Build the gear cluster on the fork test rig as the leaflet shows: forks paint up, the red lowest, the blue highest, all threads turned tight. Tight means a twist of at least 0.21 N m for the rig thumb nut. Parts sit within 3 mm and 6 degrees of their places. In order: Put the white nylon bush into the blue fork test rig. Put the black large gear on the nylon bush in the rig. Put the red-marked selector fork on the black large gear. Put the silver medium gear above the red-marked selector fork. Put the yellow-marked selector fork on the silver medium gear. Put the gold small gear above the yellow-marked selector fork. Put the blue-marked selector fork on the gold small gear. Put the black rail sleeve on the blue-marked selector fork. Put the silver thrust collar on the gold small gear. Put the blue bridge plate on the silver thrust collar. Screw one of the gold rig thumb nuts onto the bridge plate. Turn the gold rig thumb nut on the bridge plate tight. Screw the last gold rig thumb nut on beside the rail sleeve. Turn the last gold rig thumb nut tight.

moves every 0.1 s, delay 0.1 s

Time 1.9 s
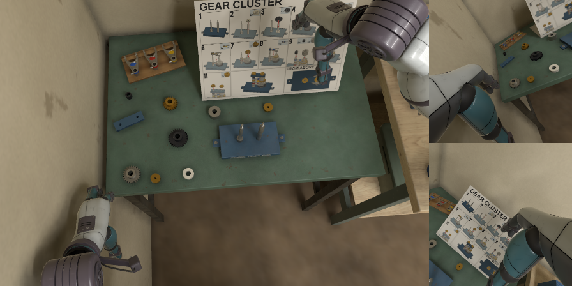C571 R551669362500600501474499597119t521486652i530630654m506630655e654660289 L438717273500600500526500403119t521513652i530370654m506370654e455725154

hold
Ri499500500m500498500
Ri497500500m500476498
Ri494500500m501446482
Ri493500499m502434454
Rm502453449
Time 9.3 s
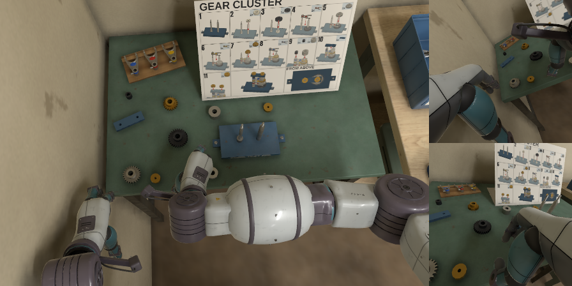C571 R478739310469594517549500587023t524528633i525589635m508555593e595692278 L438717273500600500526500403119t521513652i530370654m506370654e455725153

R494499490
hold
R499500498
hold
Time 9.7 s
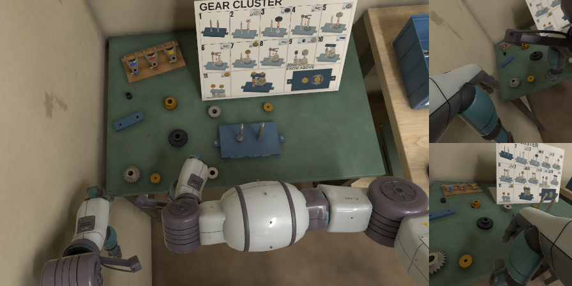C571 R475738306470594517549500587023t524528633i525589635m508555593e593692277 L438717273500600500526500403119t521513652i530370654m506370654e455725154

R500500500
R501500500500499500500
R502500500500494499500
R503500500500489499500
R502500500500491500500
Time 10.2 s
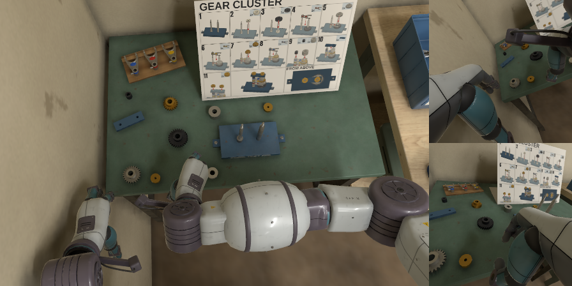C571 R475738306470594516546500589023t524528633i525589635m508555593e594692278 L438717273500600500526500403119t521513652i530370654m506370654e455725154

hold
R500500500
hold
R500498500
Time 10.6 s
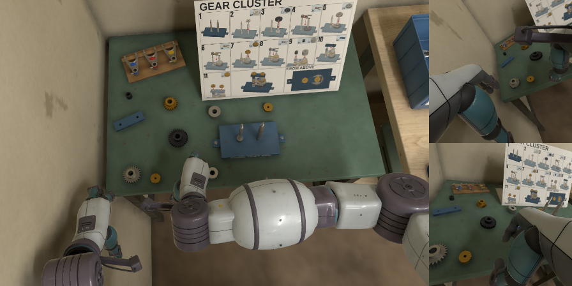C571 R476738305469594514539500592023t524528633i525589635m508555593e597691279 L438717273500600500526500403119t521513652i530370654m506370654e455725154

R501486500e500492506
R505474499
R517468494
R532473486
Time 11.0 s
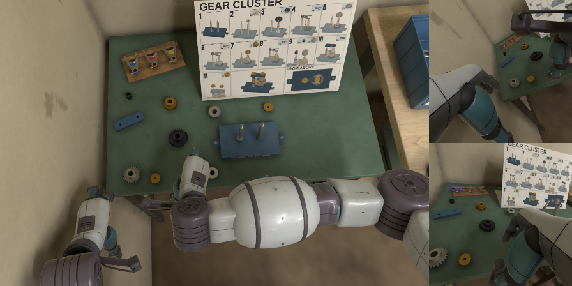C571 R477732305468594514539500592023t524528633i525589635m508555593e598689281 L438717274500600500526500403119t521513652i530370654m506370654e455725154

R542481482e535498505
R544488482e537499503
R537495485e531500500
R526498489
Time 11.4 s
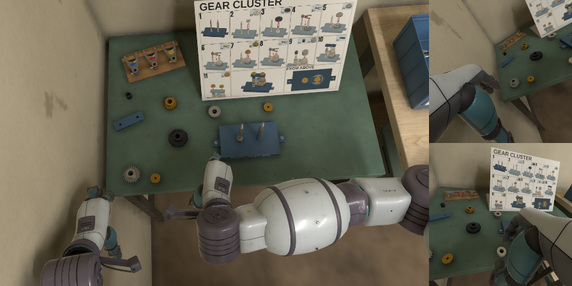C571 R492723299468594514539500592023t524528633i525589635m508555593e611688283 L438717273500600500526500403119t521513652i530370654m506370654e455725153

R513499495
hold
R500501500
hold
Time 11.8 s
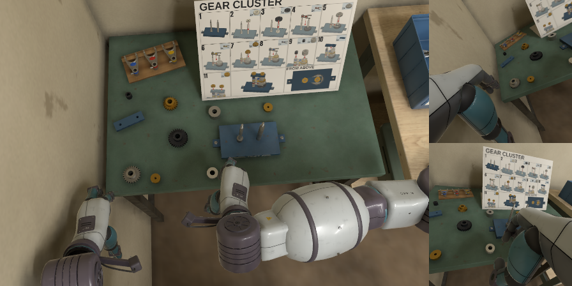C571 R499723296468594514539500592023t524528633i525589635m508555593e618689282 L438717273500600500526500403119t521513652i530370654m506370654e455725153

R500502501500499499500
R497509506500497499500
R494518512500494500500
R492527518499491500500e510498501
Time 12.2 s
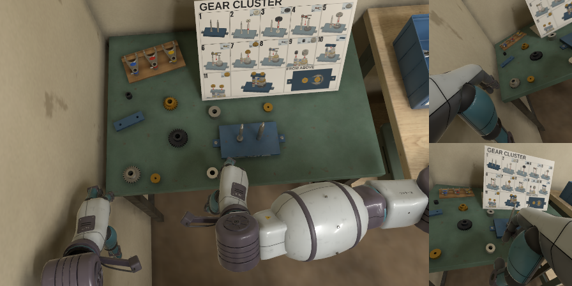C571 R499724297469594513538499593023t524528633i525589635m508555593e617688282 L438717273500600500526500403119t521513652i530370654m506370654e455725154

R491531520499489500500e510497502
R492526518500491501500e508498501
R494519512500493501500
R497509506
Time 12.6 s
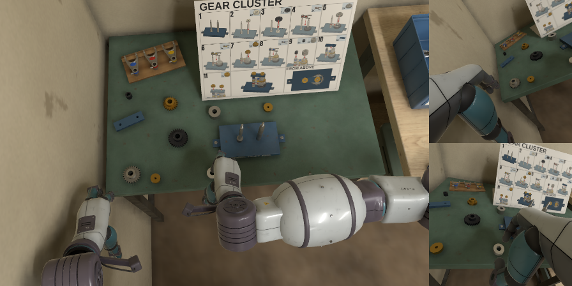C571 R495736304468595508525500597023t524528633i525589635m508555593e620688282 L438717273500600500526500403119t521513652i530370654m506370654e455725153

hold
hold
hold
R501505505
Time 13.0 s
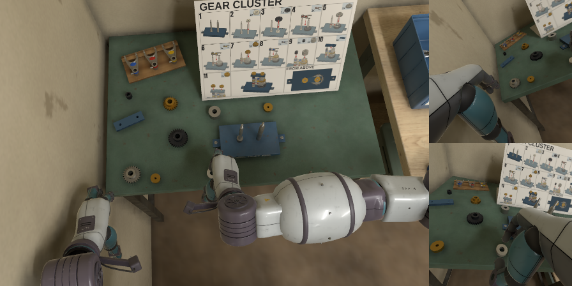C571 R494738305468594507522500598023t524528633i525589635m508555593e621688282 L438717273500600500526500403119t521513652i530370654m506370654e455725154

R502510510
R503514513500500501500
R503515513
R503516510e504501499
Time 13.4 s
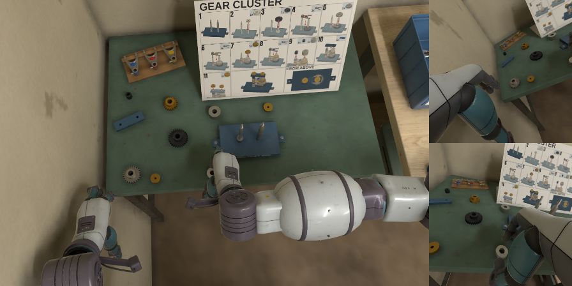C571 R495741309467594507522500598023t524528633i525589635m508555593e622688282 L438717273500600500526500403119t521513652i530370654m506370654e455725154

R502515506
R501513504
R500513501
R500509500
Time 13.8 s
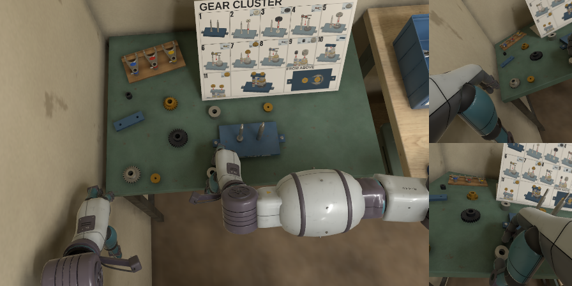C571 R496748312467594507522500598023t524528633i525589635m508555593e623689281 L438717273500600500526500403119t521513652i530370654m506370654e455725154

R500506500
R500502500
hold
hold
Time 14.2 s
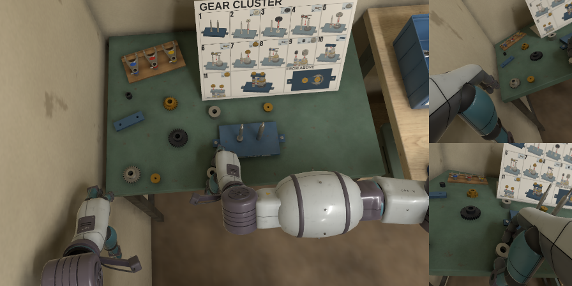C571 R496750312467594507522500598023t524528633i525588634m508555593e623691280 L438717273500600500526500403119t521513652i530370654m506370654e455725154

Rt500503501i500497501
Rt500505501i500496501
hold
Rt499503500i500495500
Ri500495500
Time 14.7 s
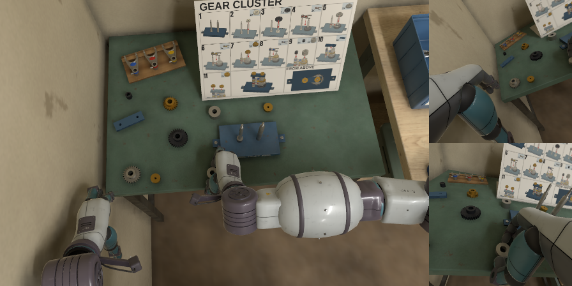C571 R496750312467594507522500598017t525532634i525585635m508555593e623691280 L438717273500600500526500403119t521513652i530370654m506370654e455725153

Rt499502500i500495500
Rt499499500i500500501
Rt500500499i500499499m500500499
Rt500503499i501497499m500500496
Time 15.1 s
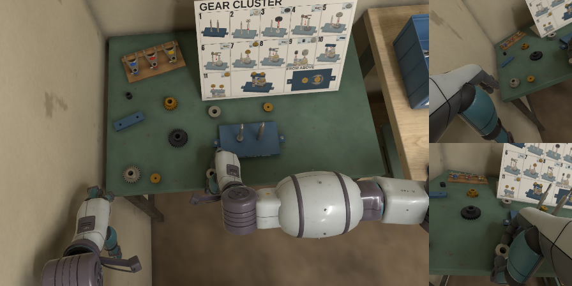C571 R496750312467594507522501598014t525533633i526581635m508555593e623691280 L438717273500600500526500403119t521513652i530370654m506370654e455725154

Rt500505499i501495498
R501500500m500500496
R501498501t500505499i501494498m500500496
R500494501t500505499m500500496
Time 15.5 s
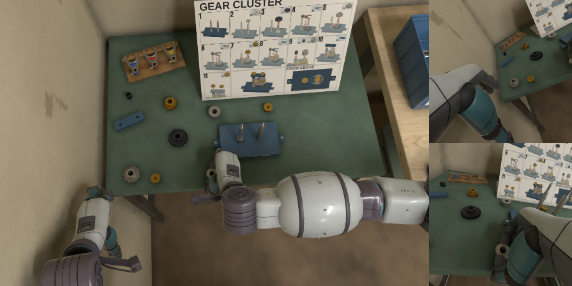C571 R496750312467594507522500598013t525534633i526580635m508555589e623691280 L438717273500600500526500403119t521513652i530370654m506370654e455725154

R500490501t500503499i500496499m500500496
R500489500t500502500i500498500m500500496e501494504
R500490500t500502499e501494504
R499491500e500495503
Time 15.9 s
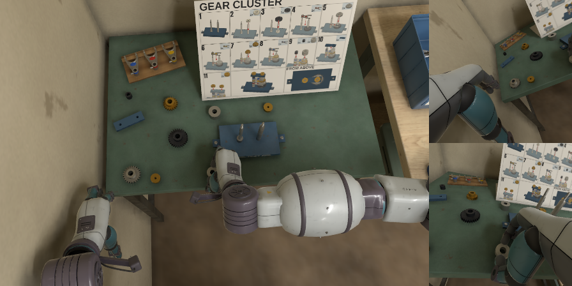C571 R496747312467594507522500597013t524534633i526580635m508555583e624689281 L438717273500600500526500403119t521513652i530370654m506370654e455725154

R500493500i500497499
R500495500
hold
hold
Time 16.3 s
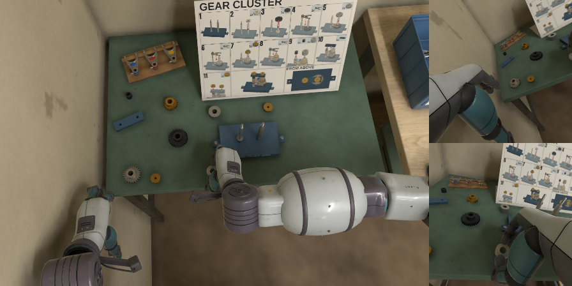C571 R496744312467594507522500598013t524534633i526580635m508555582e624688282 L438717273500600500526500403119t521513652i530370654m506370654e455725154

hold
R503487503500499500500
R507472506500497500500e512486509
R515459512500494500500m500500501e523476513
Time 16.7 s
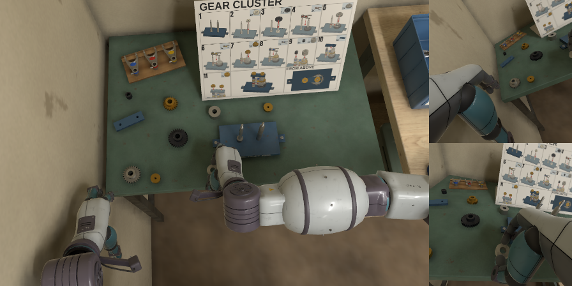C571 R496740313467594507521500598012t524534633i526580635m508555582e624687282 L438717273500600500526500403119t521513652i530370654m506370654e455725153

R522457515500491500500e532471513
R526455520500489500500i501496498m500501500e538467512
R529458522499488500500t501503499i501495498m500501498e542466509
R533464525499486500500t501504499i501494498m500501497e547467505
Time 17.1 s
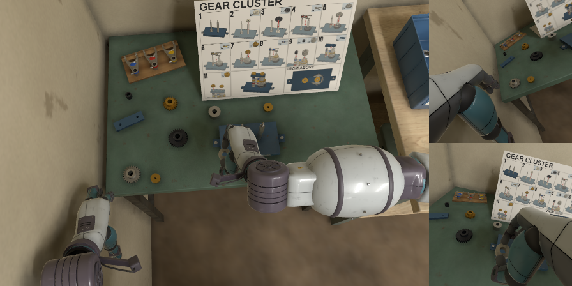C571 R506722319466594503508499600013t524534633i526580635m508555582e636676287 L438717273500600500526500403119t521513652i530370654m506370654e455725154

R536470528499484501500t501504498e551467500
R540480531499483501500t501505498i501494498m500500498e552469495
R541487532500483501500t500505498e549472491
R534495527500486501500e538480491
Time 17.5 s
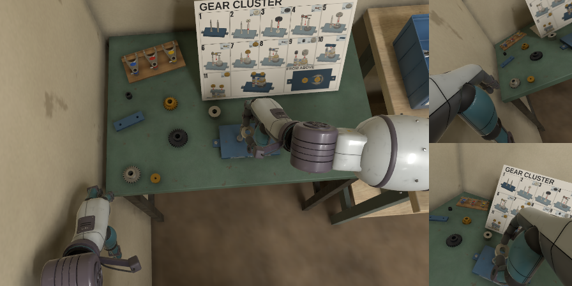C571 R521711331466594496486500599013t525534633i526579635m508556579e655662288 L438717273500600500526500403119t521513652i530370654m506370654e455725153

R524499519500490501500
R512501510
hold
hold
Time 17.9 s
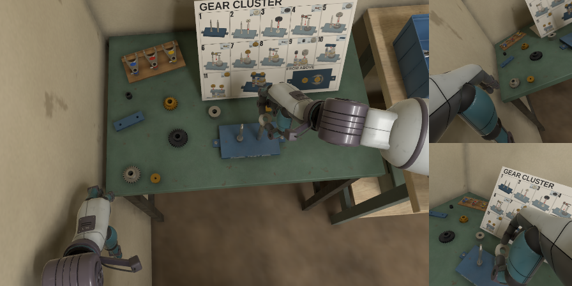C571 R529711337467594492474499597013t524534633i526580635m508556579e667657285 L438717273500600500526500403119t521513652i530370654m506370654e455725154

Rt501502499i501496499
Rt501501499i500497499m500500501
R500500500500499500500m500499502
R500503500m500499503
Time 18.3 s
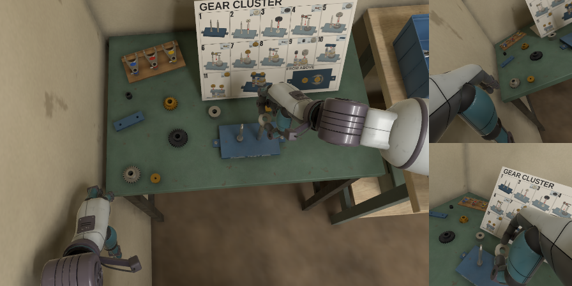C571 R529711337467594492474499597013t525534633i526580635m508556579e667657285 L438717273500600500526500403119t521513652i530370654m506370654e455725154

R500509501
R500514500
R500515500
R500515501
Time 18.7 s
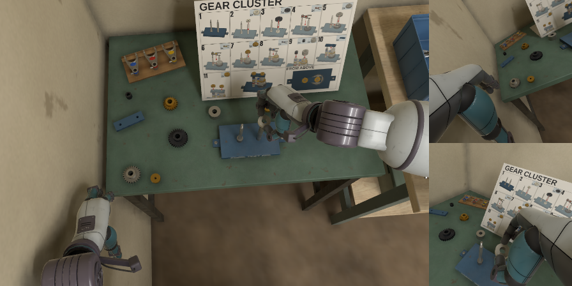C571 R529715337467594491473500596012t525534633i526580635m508555582e667658284 L438717273500600500526500403119t521513652i530370654m506370654e455725154

R500515500
R500517499
R500519500e498505498
R500524500
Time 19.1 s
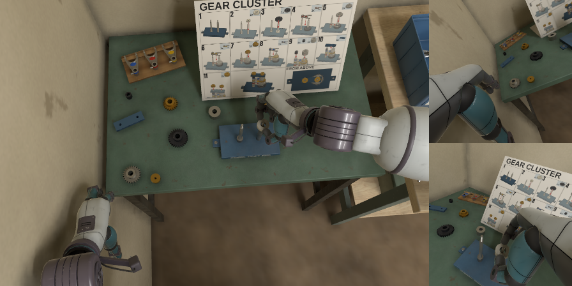C571 R529721337467594491473499596012t525534633i526580635m508555582e666661283 L438717273500600500526500403119t521513652i530370654m506370654e455725154

R500531500
R501538499
R501538500m500500501
R500534500t500502499i501495498m501500500e495514496
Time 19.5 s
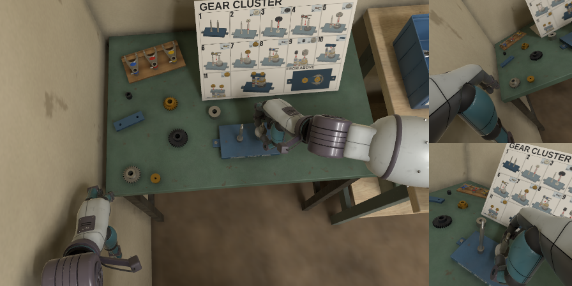C571 R529735337467594491473500596013t526534633i526580635m508555582e665666282 L438717273500600500526500403119t521513652i530370654m506370654e455725153

R500529500t499503499m500501498
R501521500i501494497
R501513500t500501500i501496499
R500506500t500502499
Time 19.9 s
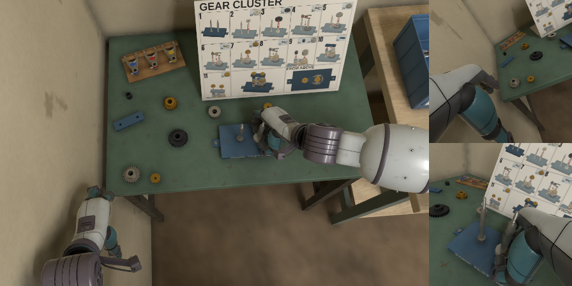C571 R529746337467594491473500596013t525534633i526580635m509556580e663672280 L438717273500600500526500403119t521513652i530370654m506370654e455725154

Rt500501499i500497499m500500501
hold
Rt500502500i500495498
Ri501495498m500500499
Rt500501500i500497499m500500499
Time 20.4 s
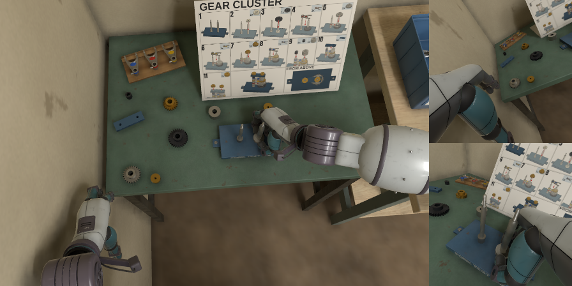C571 R529746337467594491473499596013t525534633i526580635m508556581e662672280 L438717273500600500526500403119t521513652i530370654m506370654e455725154

R501500499t500500499i500500501m500499500
Rt500499500i500501500m500500501
hold
R500501500t500498500i500501499
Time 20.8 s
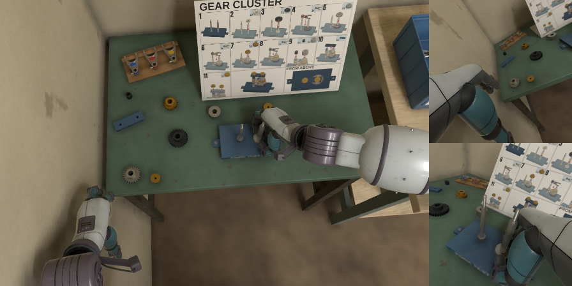C571 R529746337467594491473499596014t525534633i526581636m508555581e663672280 L438717273500600500526500403119t521513652i530370654m506370654e455725153

Ri500501500
R500493500t500494500i499506500
R500481500t500494500i499507500m500499505
R500467501t499497501m500499508e505483506
